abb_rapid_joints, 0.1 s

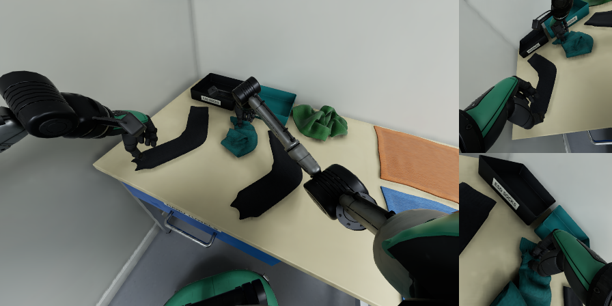R joints 51 20 -28 81 6 -84 46, 659 -221 819, 1 -1 -100, 90 -43 2, 3, tips 15 33 125, 21 52 126, 4 50 126, -13 47 122, -28 49 109. L joints 66 50 -54 126 53 -80 40, 478 96 926, 2 1 -100, -90 43 -2, 30, tips 15 -24 124, 21 -70 125, 4 -69 125, -12 -70 121, -28 -72 109. Torso joints 204. Base. Head -15 40. Camera 155 -22 1248, 62 -20 -76, -26 -97 5
T_ROB_R: MoveAbsJ [50.5,19.5,-28.4,81.5,6.1,-84.2,46.3], vmax, fine, tool0;
T_ROB_R: g_MoveTo 2.5;
T_ROB_R: Set_thumb [14.7,33.4,125.3];
T_ROB_R: Set_index [21.1,51.6,126.0];
T_ROB_R: Set_middle [3.5,50.2,126.5];
T_ROB_R: Set_ring [-12.6,47.3,122.2];
T_ROB_R: Set_little [-28.0,48.7,109.3];
T_ROB_L: MoveAbsJ [66.5,50.4,-54.5,126.4,52.7,-80.0,39.7], vmax, fine, tool0;
T_ROB_L: g_MoveTo 30.4;
T_ROB_L: Set_thumb [15.2,-24.0,124.1];
T_ROB_L: Set_index [20.7,-69.5,125.4];
T_ROB_L: Set_middle [4.1,-69.4,125.3];
T_ROB_L: Set_ring [-12.3,-69.8,121.4];
T_ROB_L: Set_little [-27.7,-71.8,109.2];
Set_torso [204.3];
Set_base [0.0,0.0,0.0];
Set_head [-15.1,39.9];

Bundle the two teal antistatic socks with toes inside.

T_ROB_R: MoveAbsJ [50.4,19.5,-28.5,81.4,6.1,-84.2,46.4], vmax, fine, tool0;
T_ROB_R: g_MoveTo 0.0;
T_ROB_R: Set_thumb [20.7,79.9,100.5];
T_ROB_R: Set_index [18.7,26.6,113.0];
T_ROB_R: Set_middle [5.5,35.2,118.7];
T_ROB_R: Set_ring [-12.5,47.8,122.0];
T_ROB_R: Set_little [-27.7,49.4,109.2];
T_ROB_L: MoveAbsJ [66.6,50.3,-54.5,126.2,52.7,-80.0,39.6], vmax, fine, tool0;
T_ROB_L: g_MoveTo 29.9;
T_ROB_L: Set_thumb [14.6,-24.4,124.0];
T_ROB_L: Set_middle [4.5,-69.8,125.5];
T_ROB_L: Set_ring [-12.2,-69.4,121.3];
T_ROB_L: Set_little [-27.6,-71.5,109.4];
Set_base [0.1,0.0,0.0];
